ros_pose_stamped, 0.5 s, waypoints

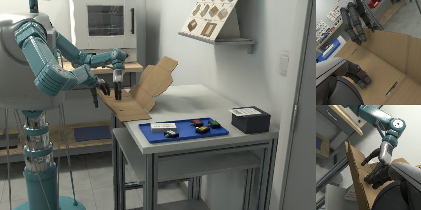R 326 -116 968, 23 20 -95, 51 81 29, 95, tips 15 -8 124, 21 102 125, 5 102 126. L 420 40 936, 1 -1 -100, 6 100 -1, 71, tips 16 -3 124, 22 -88 125, 5 -89 125. Base. Camera 226 -1705 1442, 22 93 -30, 97 -23 1
right_pose: {position: {x: 0.3262, y: -0.1157, z: 0.9679}, orientation: {x: 0.278, y: 0.948, z: 0.130, w: 0.081}}
right_gripper: {position: 0.0952}
right_thumb: {thumb_x: 0.0152, thumb_y: -0.0083, thumb_z: 0.1242}
right_index: {index_x: 0.0214, index_y: 0.1021, index_z: 0.1252}
right_middle: {middle_x: 0.0047, middle_y: 0.1016, middle_z: 0.1258}
left_pose: {position: {x: 0.4202, y: 0.0401, z: 0.9365}, orientation: {x: 0.032, y: 0.999, z: -0.004, w: 0.004}}
left_gripper: {position: 0.0709}
left_thumb: {thumb_x: 0.0160, thumb_y: -0.0028, thumb_z: 0.1240}
left_index: {index_x: 0.0216, index_y: -0.0882, index_z: 0.1252}
left_middle: {middle_x: 0.0046, middle_y: -0.0891, middle_z: 0.1245}
base: {forward: 0.0000, left: 0.0000, turn_left: 0.000}

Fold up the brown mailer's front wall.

right_pose: {position: {x: 0.3403, y: -0.1127, z: 0.9722}, orientation: {x: 0.290, y: 0.945, z: 0.130, w: 0.083}}
right_gripper: {position: 0.0946}
right_thumb: {thumb_x: 0.0154, thumb_y: -0.0074, thumb_z: 0.1239}
right_index: {index_x: 0.0213, index_y: 0.1013, index_z: 0.1252}
right_middle: {middle_x: 0.0053, middle_y: 0.1021, middle_z: 0.1261}
left_pose: {position: {x: 0.4195, y: 0.0426, z: 0.9206}, orientation: {x: 0.031, y: 1.000, z: -0.002, w: 0.001}}
left_gripper: {position: 0.0701}
left_thumb: {thumb_x: 0.0150, thumb_y: -0.0044, thumb_z: 0.1243}
left_index: {index_x: 0.0212, index_y: -0.0892, index_z: 0.1254}
left_middle: {middle_x: 0.0044, middle_y: -0.0901, middle_z: 0.1248}
